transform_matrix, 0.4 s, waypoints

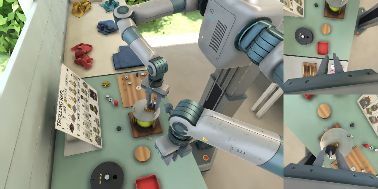R 415 100 153, 0 0 -100, 68 -73 0, 40. L 452 431 265, 0 0 -100, -97 -25 0, 19. Base. Camera 626 639 874, -18 -65 -74, -97 23 3
right matrix: 0.729 0.685 0.001 0.415 0.685 -0.729 0.000 0.100 0.001 0.001 -1.000 0.153; gripper: 0.040
left matrix: 0.248 -0.969 0.000 0.452 -0.969 -0.248 0.002 0.431 -0.002 0.000 -1.000 0.265; gripper: 0.019
base: 0.000 0.000 0.000

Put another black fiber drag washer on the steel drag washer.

right matrix: 0.729 0.684 0.001 0.415 0.684 -0.729 0.000 0.100 0.001 0.000 -1.000 0.152; gripper: 0.052
left matrix: 0.245 -0.969 0.004 0.452 -0.969 -0.245 -0.001 0.431 0.002 -0.004 -1.000 0.266
